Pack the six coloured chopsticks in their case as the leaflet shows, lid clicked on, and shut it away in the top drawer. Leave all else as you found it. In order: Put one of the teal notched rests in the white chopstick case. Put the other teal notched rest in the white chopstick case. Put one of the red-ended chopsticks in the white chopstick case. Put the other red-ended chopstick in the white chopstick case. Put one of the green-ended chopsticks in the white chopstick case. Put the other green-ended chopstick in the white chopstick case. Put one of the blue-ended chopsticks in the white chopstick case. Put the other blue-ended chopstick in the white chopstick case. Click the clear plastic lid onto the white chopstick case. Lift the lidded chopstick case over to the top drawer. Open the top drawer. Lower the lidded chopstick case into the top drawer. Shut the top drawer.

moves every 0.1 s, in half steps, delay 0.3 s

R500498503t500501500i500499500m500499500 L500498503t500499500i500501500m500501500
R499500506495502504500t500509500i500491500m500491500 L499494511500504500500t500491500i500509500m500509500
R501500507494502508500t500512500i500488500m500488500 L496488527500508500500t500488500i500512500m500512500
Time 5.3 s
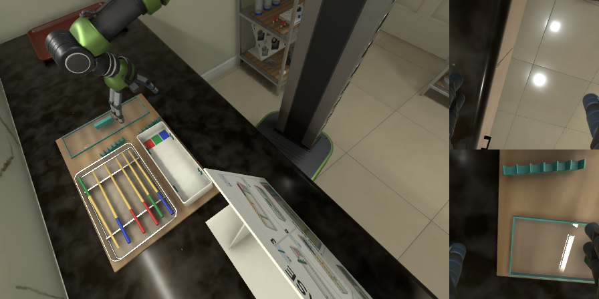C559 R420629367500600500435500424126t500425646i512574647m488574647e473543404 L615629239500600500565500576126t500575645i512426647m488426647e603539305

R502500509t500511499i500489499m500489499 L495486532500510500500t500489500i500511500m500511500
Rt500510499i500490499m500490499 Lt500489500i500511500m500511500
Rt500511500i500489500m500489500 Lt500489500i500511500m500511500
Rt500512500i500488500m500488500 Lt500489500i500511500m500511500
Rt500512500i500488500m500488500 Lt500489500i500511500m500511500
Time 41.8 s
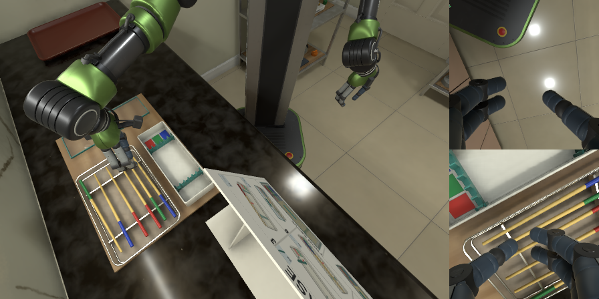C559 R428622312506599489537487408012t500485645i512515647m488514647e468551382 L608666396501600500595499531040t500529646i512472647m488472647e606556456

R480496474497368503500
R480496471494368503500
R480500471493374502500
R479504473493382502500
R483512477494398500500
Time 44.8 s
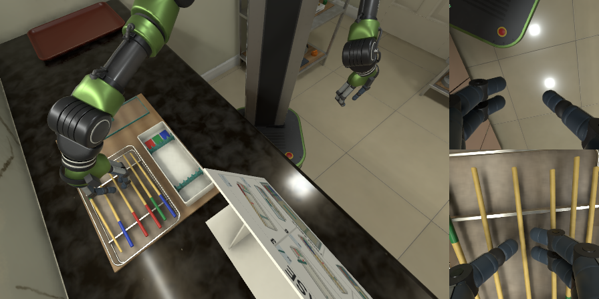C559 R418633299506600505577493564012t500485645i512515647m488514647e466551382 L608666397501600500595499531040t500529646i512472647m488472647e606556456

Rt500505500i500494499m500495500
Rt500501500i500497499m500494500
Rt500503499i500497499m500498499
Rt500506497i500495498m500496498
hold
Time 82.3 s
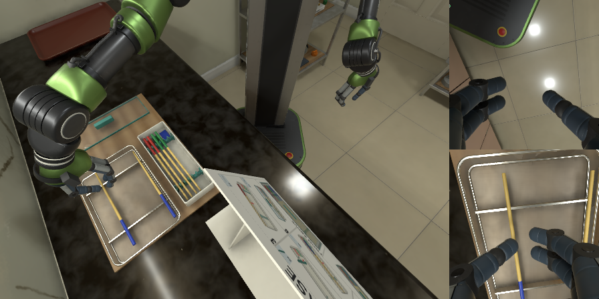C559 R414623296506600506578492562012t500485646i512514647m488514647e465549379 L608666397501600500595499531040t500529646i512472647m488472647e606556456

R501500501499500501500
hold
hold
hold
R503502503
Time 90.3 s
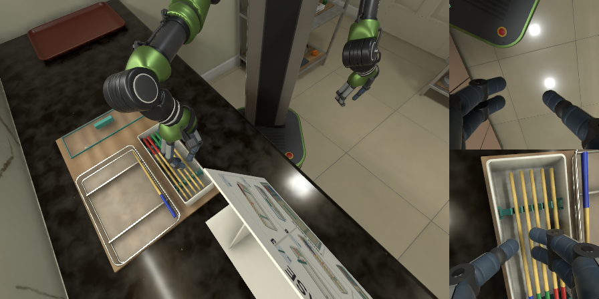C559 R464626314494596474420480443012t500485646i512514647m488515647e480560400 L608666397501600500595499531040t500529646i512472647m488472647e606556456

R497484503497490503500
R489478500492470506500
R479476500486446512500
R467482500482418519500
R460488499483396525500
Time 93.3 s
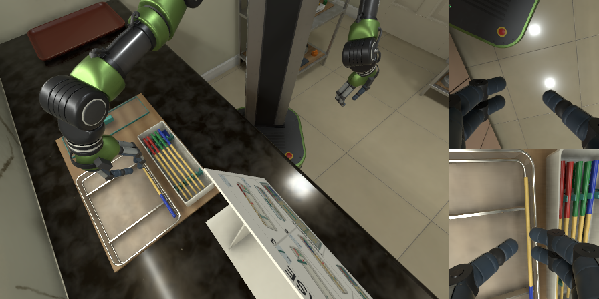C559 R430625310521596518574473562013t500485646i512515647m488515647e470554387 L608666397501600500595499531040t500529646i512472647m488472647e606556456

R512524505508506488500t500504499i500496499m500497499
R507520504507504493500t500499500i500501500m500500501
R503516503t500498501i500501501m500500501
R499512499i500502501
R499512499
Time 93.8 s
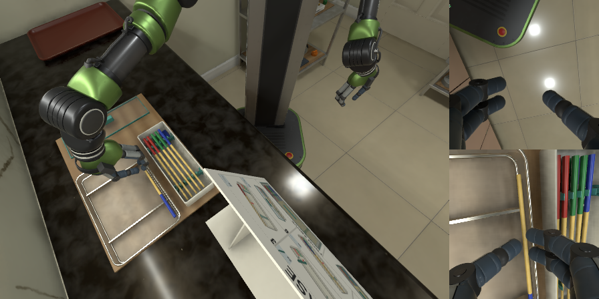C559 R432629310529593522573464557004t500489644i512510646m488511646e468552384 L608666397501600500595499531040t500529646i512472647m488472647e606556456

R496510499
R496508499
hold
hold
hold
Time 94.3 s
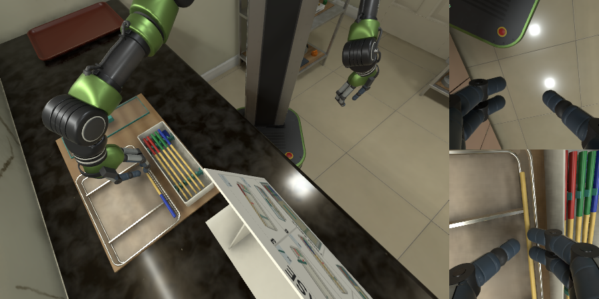C559 R432632310530593523573462557008t500487645i512513647m488512647e466550381 L608666397501600500595499531040t500529646i512472647m488472647e606556456

Ri500498499m500498499
Rt500505500
R501504501i500498499m500499499
R501504501500500500500t500505500i500499500m500499500
Rt500501500m500499500
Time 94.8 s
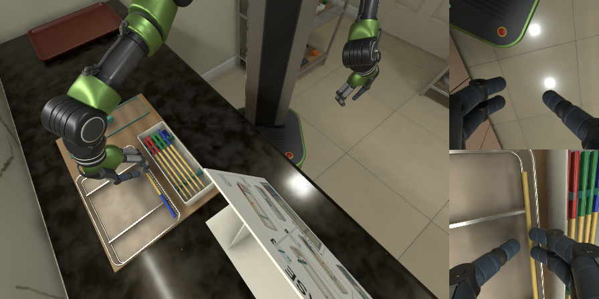C559 R432632310530593523573462557009t500487645i512514647m488514647e466550381 L608666397501600500595499531040t500529646i512472647m488472647e606556456

Rt500502498i500496499m500497499
Rt500504497i500495498m500495498
Rt500503498
Rm500496499
hold
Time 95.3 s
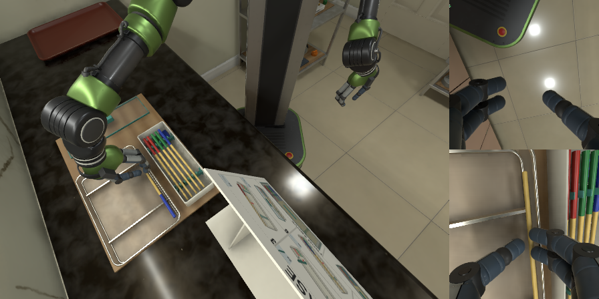C559 R432632310530593523573462556004t500493644i512514647m488514646e466550380 L608666397501600500595499531040t500529646i512472647m488472647e606556456

hold
hold
hold
hold
hold
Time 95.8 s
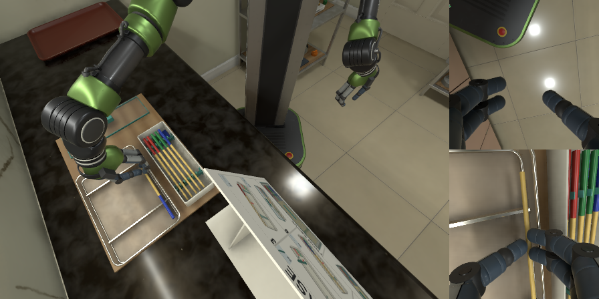C559 R432632310530593523573462557000t500495643i512512646m488512645e466550380 L608666397501600500595499531040t500529646i512472647m488472647e606556456

hold
hold
hold
hold
hold
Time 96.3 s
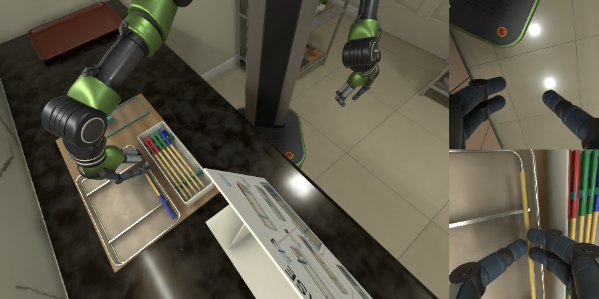C559 R432632310530593523573462557000t500495643i512512646m488512645e466550380 L608666397501600500595499531040t500529646i512472647m488472647e606556456

hold
hold
hold
hold
hold
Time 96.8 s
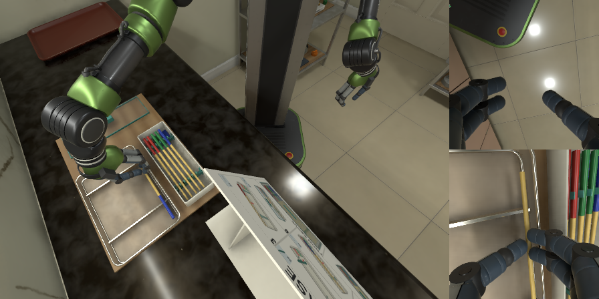C559 R432632310530593523573462557000t500495643i512512646m488512645e466550380 L608666397501600500595499531040t500529646i512472647m488472647e606556456

hold
hold
hold
hold
hold
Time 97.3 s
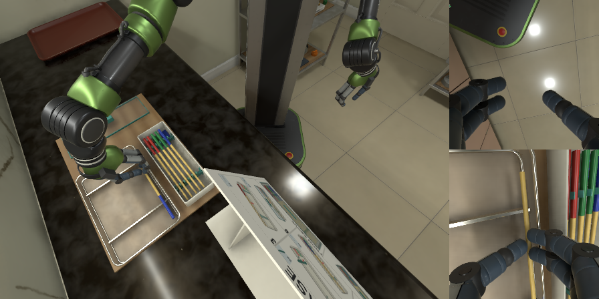C559 R432632310530593523573462557000t500495643i512512646m488512645e466550380 L608666397501600500595499531040t500529646i512472647m488472647e606556456

hold
hold
hold
hold
hold
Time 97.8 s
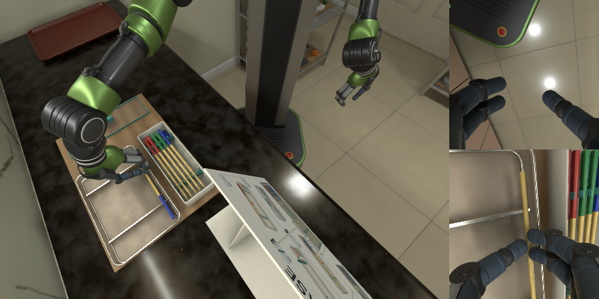C559 R432632310530593523573462557000t500495643i512512646m488512645e466550380 L608666397501600500595499531040t500529646i512472647m488472647e606556456

hold
hold
hold
hold
hold
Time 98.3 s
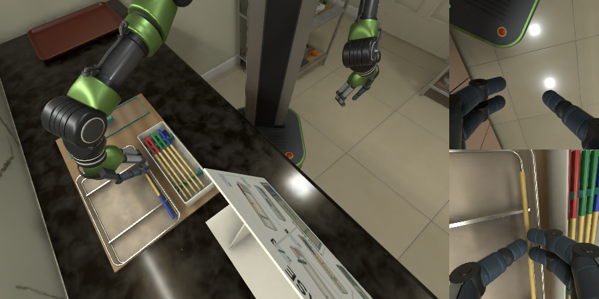C559 R432632310530593523573462557000t500495643i512512646m488512645e466550380 L608666397501600500595499531040t500529646i512472647m488472647e606556456

hold
hold
hold
hold
hold
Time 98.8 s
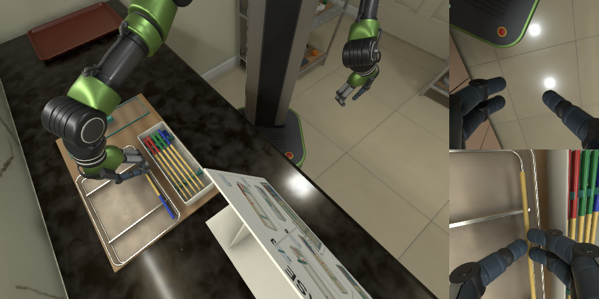C559 R432632310530593523573462557000t500495643i512512646m488512645e466550380 L608666397501600500595499531040t500529646i512472647m488472647e606556456

hold
hold
hold
hold
hold
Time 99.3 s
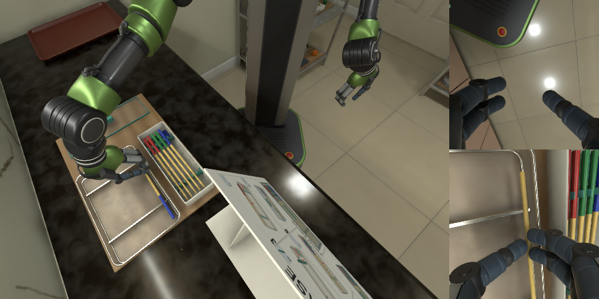C559 R432632310530593523573462557000t500495643i512512646m488512645e466550380 L608666397501600500595499531040t500529646i512472647m488472647e606556456

hold
hold
hold
hold
hold
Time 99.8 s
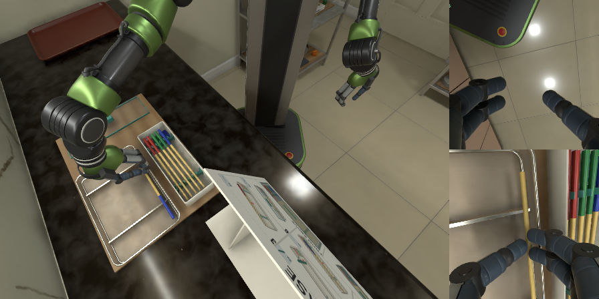C559 R432632310530593523573462557000t500495643i512512646m488512645e466550380 L608666397501600500595499531040t500529646i512472647m488472647e606556456

hold
hold
hold
hold
hold
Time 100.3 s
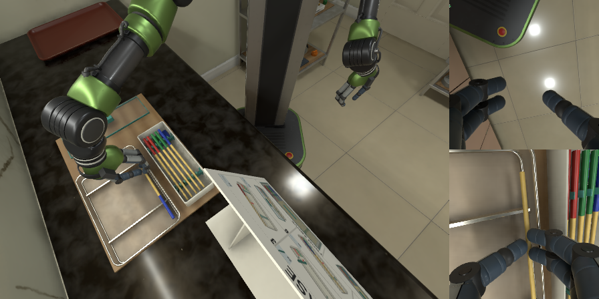C559 R432632310530593523573462557000t500495643i512512646m488512645e466550380 L608666397501600500595499531040t500529646i512472647m488472647e606556456

hold
hold
hold
hold
hold
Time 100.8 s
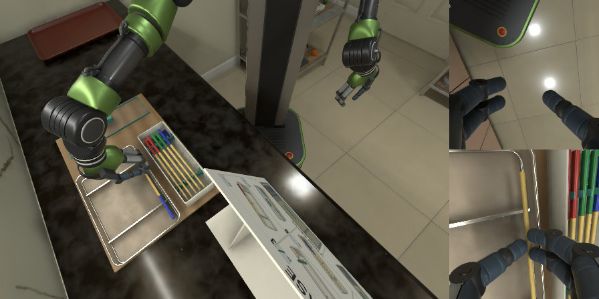C559 R432632310530593523573462557000t500495643i512512646m488512645e466550380 L608666397501600500595499531040t500529646i512472647m488472647e606556456

hold
hold
hold
hold
hold
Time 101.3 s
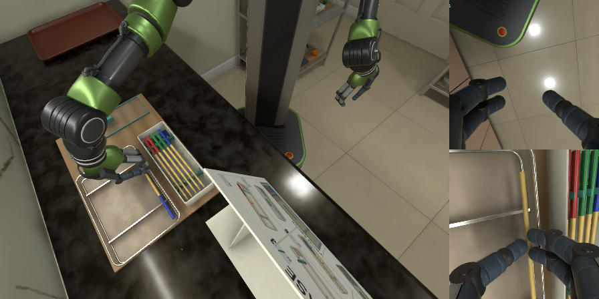C559 R432632310530593523573462557000t500495643i512512646m488512645e466550380 L608666397501600500595499531040t500529646i512472647m488472647e606556456

hold
hold
hold
hold
hold
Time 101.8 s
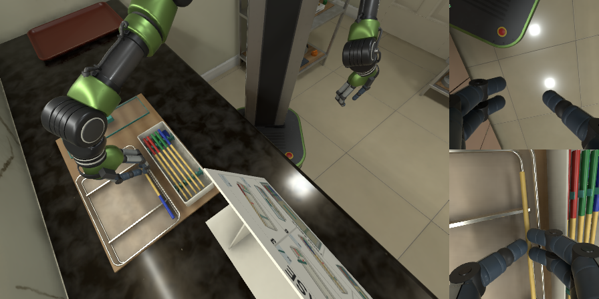C559 R432632310530593523573462557000t500495643i512512646m488512645e466550380 L608666397501600500595499531040t500529646i512472647m488472647e606556456

hold
hold
hold
hold
hold
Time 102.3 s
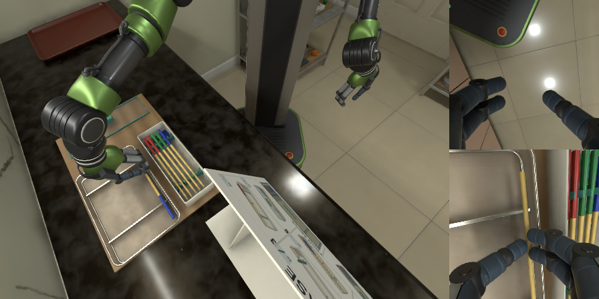C559 R432632310530593523573462557000t500495643i512512646m488512645e466550380 L608666397501600500595499531040t500529646i512472647m488472647e606556456

hold
R497502500
R494502497
R490502496
R490500496
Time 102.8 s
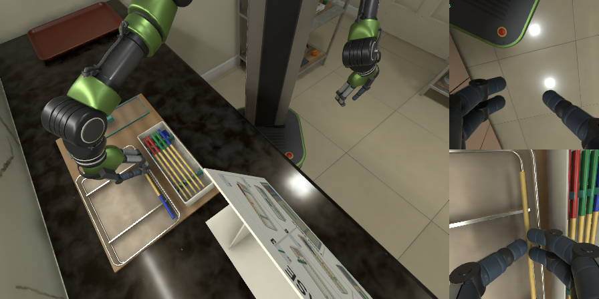C559 R432632310530593523573462557000t500495643i512512646m488512645e466550380 L608666397501600500595499531040t500529646i512472647m488472647e606556456

R491496495
R494490497499500501500
R499478501492500509500t500498501i500499500m500499500
R505468507485500519500t500493502i500503501m500502501
R510462509480500525500t500490502i500504501m500504501
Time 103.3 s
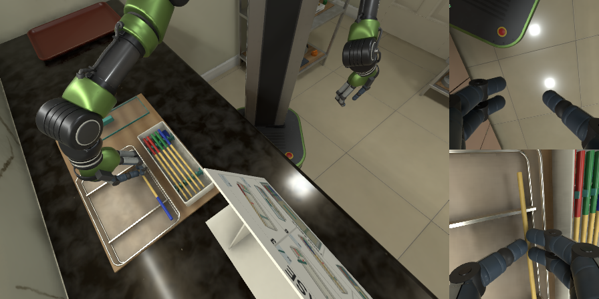C559 R430632308530593523573462556000t500495643i512510645m488511645e464549379 L608666397501600500595499531040t500529646i512472647m488472647e606556456

R513464512480500528500i500504501m500504501
R510474509485500519500
hold
R500496500497500503500
hold
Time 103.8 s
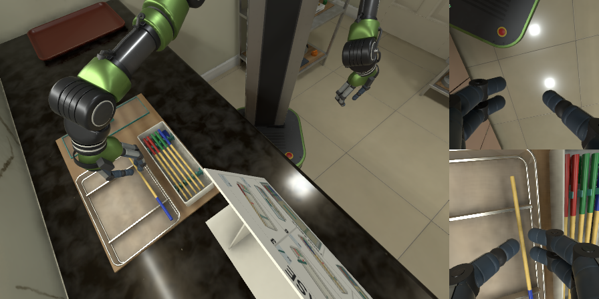C559 R431626309516598512578479560010t500486645i512513646m488513646e471555389 L608666397501600500595499531040t500529646i512472647m488472647e606556456

hold
hold
R502502504497498503500
R502510504495496506500
R502520504492494512500
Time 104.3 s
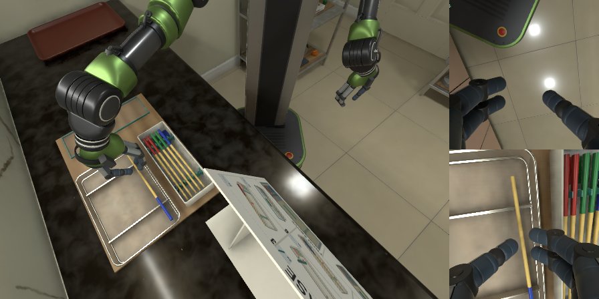C559 R431625309514598511578483560012t500485645i512514646m488514646e473556392 L608666396501600500595499531040t500529646i512472647m488472647e606556456

R499528501491494513500
R500530503491496510500
R500528503493498507500
R500520503
R499512501
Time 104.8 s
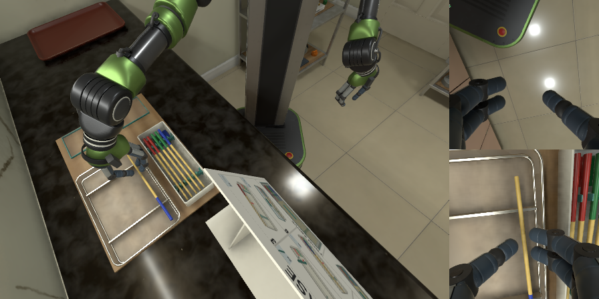C559 R430629309508599507577490563012t500485645i512514646m488514646e474557394 L608666397501600500595499531040t500529646i512472647m488472647e606556456

R499506501
hold
hold
Rt500504500i500497500m500496500
Ri500496500
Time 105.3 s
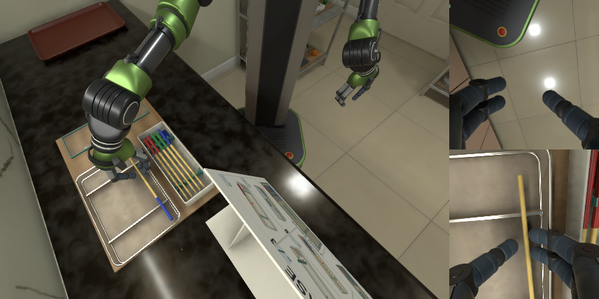C559 R430633309505600505577493564012t500485645i512514646m488514646e475558395 L608666397501600500595499531040t500529646i512472647m488472647e606556456

Rt500504500i500496500m500495500
Rt500505500i500496500m500495500
Ri500496500m500495500
Rt500499500i500495500m500501500
Rt500503498i500498499m500497498
